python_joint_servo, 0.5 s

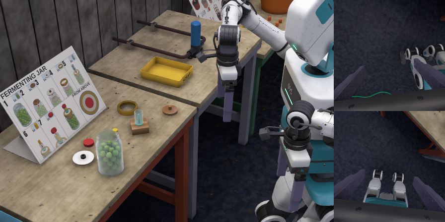R joints 127 7 -91 84 126 -97 79, 370 26 1157, 0 0 -100, 0 -100 0, 128. L joints 35 121 -7 130 130 -95 30, 238 370 1103, 1 0 -100, 0 -100 0, 128. Torso joints 354. Base. Camera 623 1385 2129, -4 -81 -59, -100 6 -1
right.servo_j([2.218, 0.128, -1.587, 1.465, 2.203, -1.697, 1.373])
right.gripper.move(0.128)
left.servo_j([0.612, 2.118, -0.123, 2.274, 2.265, -1.662, 0.532])
left.gripper.move(0.128)
torso.move(0.354)
base.move(0.000, 0.000, 0.000)

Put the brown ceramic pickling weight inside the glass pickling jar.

right.servo_j([2.215, 0.127, -1.588, 1.460, 2.203, -1.698, 1.370])
left.servo_j([0.604, 2.117, -0.119, 2.272, 2.264, -1.661, 0.531])
base.move(0.117, 0.000, -0.012)
